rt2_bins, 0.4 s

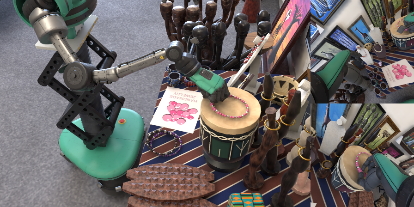R 653 -374 272, 16 -4 -99, 95 -27 17, 1, tips 19 34 107, 19 54 108, 7 45 63, -10 43 56, -22 42 51. L 493 -62 463, 0 0 -100, -100 0 0, 96, tips 15 12 123, 21 -106 124, 4 -106 125, -13 -107 122, -28 -104 102. Camera 652 -1139 1012, -18 69 -70, 98 20 -6

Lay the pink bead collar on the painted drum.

0 127 128 130 128 128 128 244 128 119 131 127 138 133 128 128 128 128 128 128 128 128 128 128 128 128 128 128 128 0 128 128 128 128 128 128 128 128 128 128 128 128 128 128 128
